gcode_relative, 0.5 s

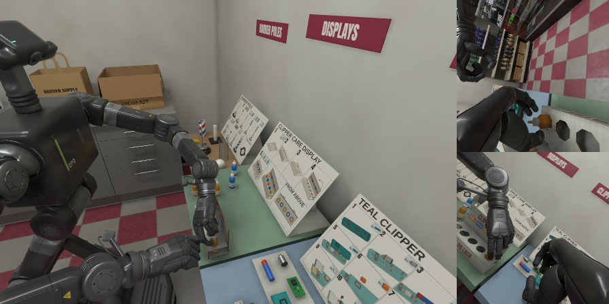R 438 -308 171, 41 23 -88, 78 41 47, 9, tips 18 30 107, 18 64 107, 6 44 74, -10 40 66, -21 39 60. L 498 -170 79, 39 -23 -89, 48 88 -1, 34, tips 15 -22 124, 24 -71 125, 6 -72 126, -10 -40 65, -21 -39 59. Base. Camera 504 -678 729, 8 84 -54, 100 -9 0

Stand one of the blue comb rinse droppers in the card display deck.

T1 G91 G1 X-0.1 Y-0.4 Z-0.1 A0.0 B0.0 C0.0 S8.9
T2 G91 G1 X17.8 Y58.5 Z72.4 A0.0 B0.0 C0.0 S37.8
T2 M100 (thumb) -0.1 2.1 0.0
T2 M100 (index) 0.1 -2.3 0.1
T2 M100 (middle) 1.0 -1.7 -1.0
T2 M100 (ring) 0.1 0.2 1.0
